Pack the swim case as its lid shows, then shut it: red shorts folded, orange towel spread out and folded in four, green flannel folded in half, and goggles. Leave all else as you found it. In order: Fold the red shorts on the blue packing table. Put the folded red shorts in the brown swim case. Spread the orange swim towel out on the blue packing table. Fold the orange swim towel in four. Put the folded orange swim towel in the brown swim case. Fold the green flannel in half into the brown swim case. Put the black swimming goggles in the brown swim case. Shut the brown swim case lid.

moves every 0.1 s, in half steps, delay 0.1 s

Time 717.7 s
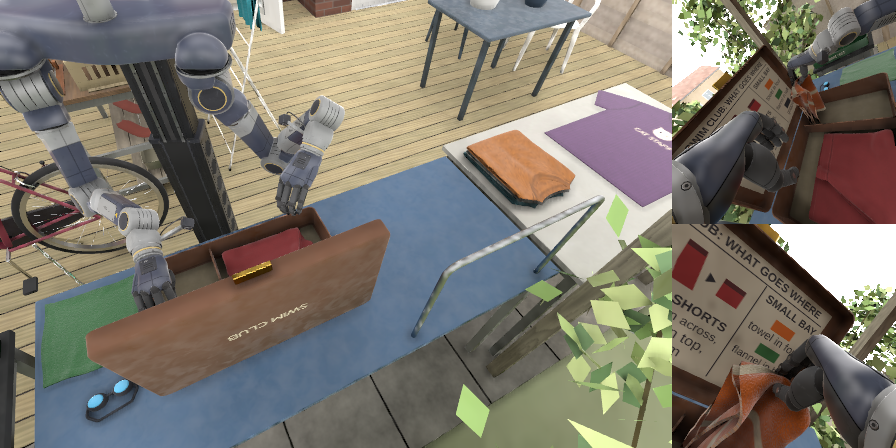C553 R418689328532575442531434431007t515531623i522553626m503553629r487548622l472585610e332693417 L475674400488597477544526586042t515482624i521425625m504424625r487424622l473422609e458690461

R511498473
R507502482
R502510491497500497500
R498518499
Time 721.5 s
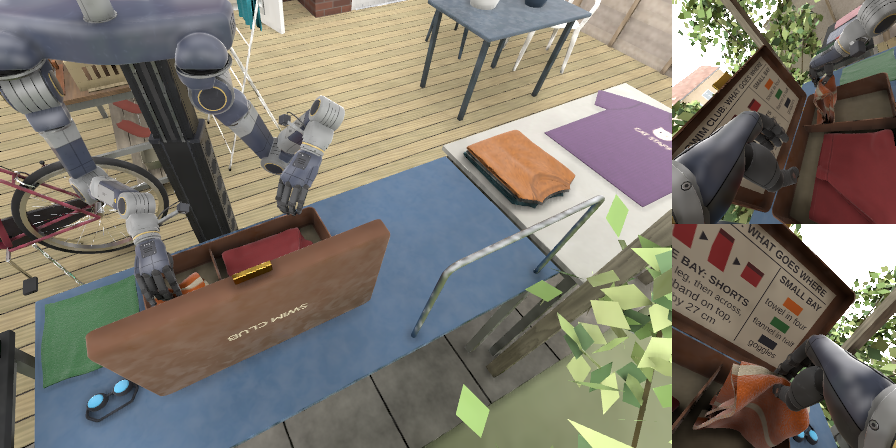C553 R406701351527585454535447423007t514530624i522552626m503552628r487548622l472585610e321699437 L475674400488597477544526586042t515482624i521425625m504424625r487424622l473422609e458690461

R483518530509500505500
R486520530507500503500
R484520529507500503500
R484520529509500505500
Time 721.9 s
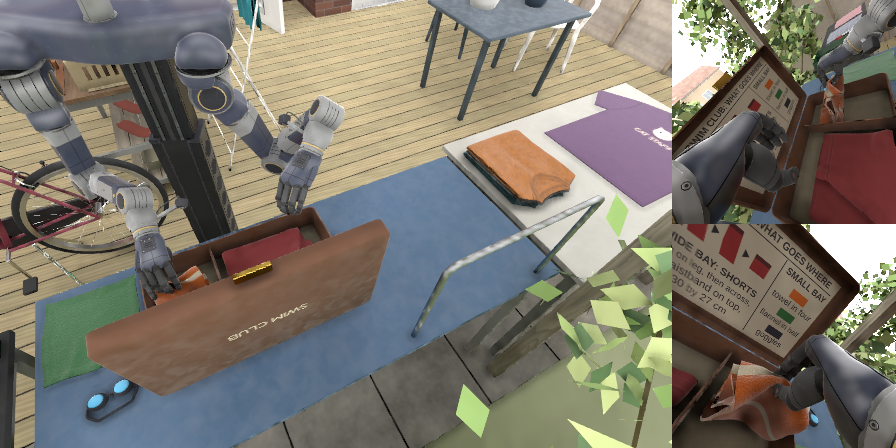C553 R403706357524588460537453419007t514530624i522552626m503552628r487547622l472585610e319699441 L475674400488597477544526586042t515482624i521425625m504424625r487424622l473422609e458690461

R484522529511500506500
R484526529513500506500
R484528529513500506500
R483528527513500506500
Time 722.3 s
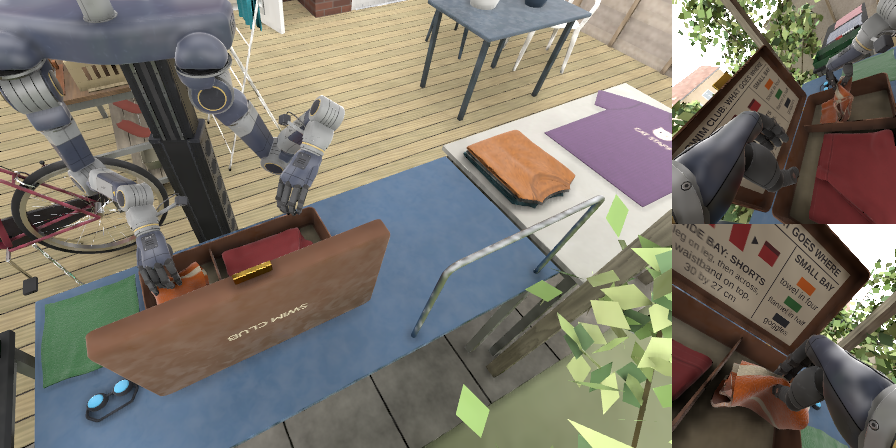C553 R400711363520592468538462416007t514529624i522551626m503552628r487547622l472585610e317699445 L475674400488597477544526586042t515482624i521425625m504424625r487424622l473422609e458690461

R486530527513500506500
R484532526513500506500
R485532524513500506500i496473486
R487532523513500506500
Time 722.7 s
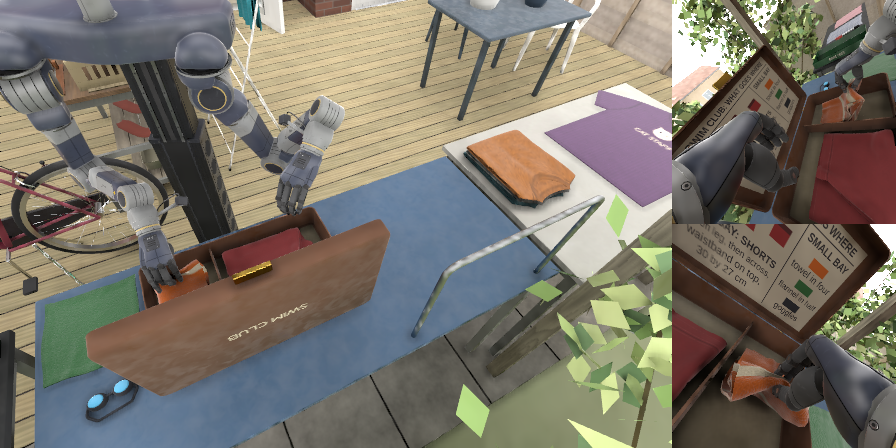C553 R397719369516596477540472413007t514529624i522551626m503551627r487547622l472585610e315699448 L475674400488597477544526586042t515482624i521425625m504424625r487424622l473422609e458690461

R488532521513500506500
R489532517513500506500
R489532517512500507500
R490532518511500506500
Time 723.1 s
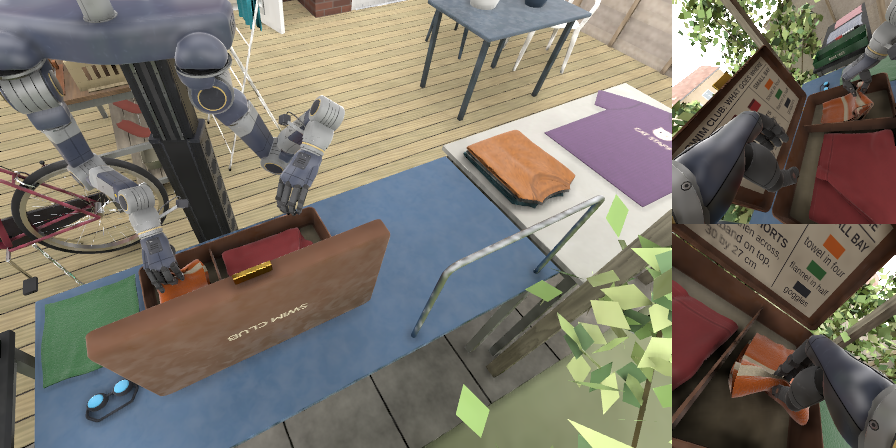C553 R394726374512598487541483410007t514528624i521550625m503551627r487547622l472585610e315698449 L475674400488597477544526586042t515482624i521425625m504424625r487424622l473422609e458690461

R492532516512500504500
R491534514512500504500
R493534512512500504500
R494532511512500504500
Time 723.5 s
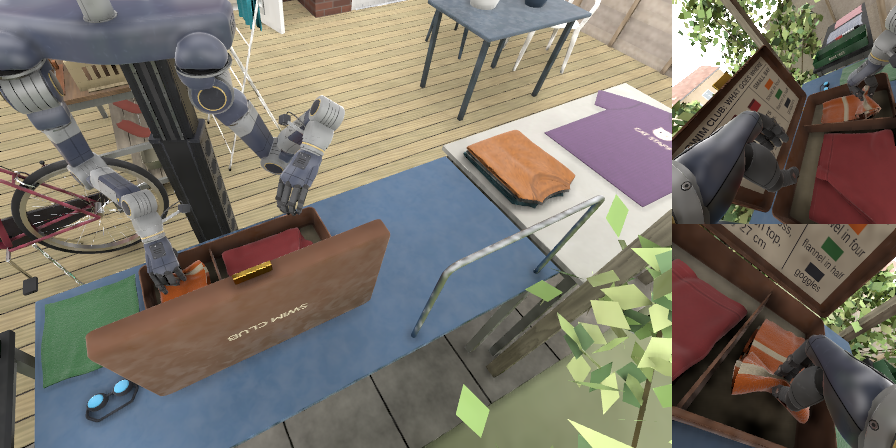C553 R393734377508600495541492409007t514528624i521550625m503550627r487547622l472585610e315698449 L475674400488597477544526586042t515482624i521425625m504424625r487424622l473422609e458690461

R495518506
hold
hold
hold
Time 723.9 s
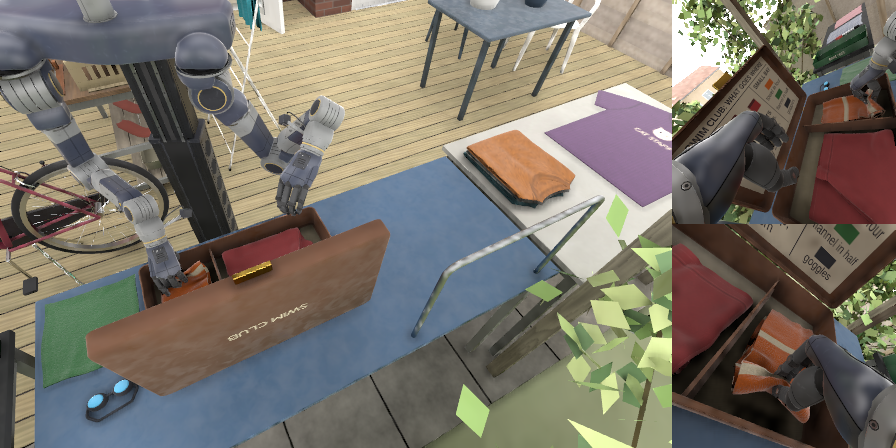C553 R392738378506600499541496409007t514528624i521549625m503550627r487547622l472585610e315698449 L475674400488597477544526586042t515482624i521425625m504424625r487424622l473422609e458690461

R499500502t506542481i497478488m502487492r500502500l500499500
R500504500t503525492i499495497m501501497r499512501l500497500
R501504498t501501499i500516501m500517499r499522501l500495500
R500502500t500490500i499521500m499519499r499524500l500497500
R498502499t501485500i499522498m500515498r500513500
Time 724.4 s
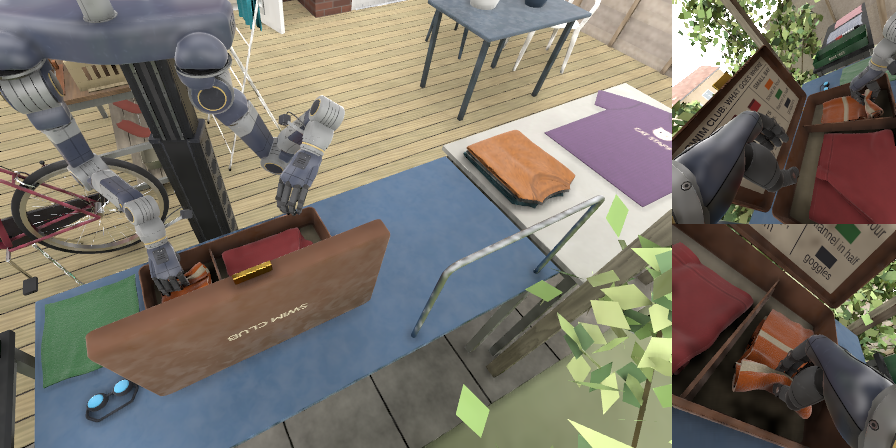C553 R392738378506600499541496409020t515529624i521563626m504565626r486566622l472581610e315698448 L475674400488597477544526586042t515482624i521425625m504424625r487424622l473422609e458690461

R498502499t501486501i499516498m500513499r501505499l500499500
R498500499499500502500t500495500i500506499m500506499r501505499l500497499
Rt500501500i500500501m500503500
Rt500502500r500504500
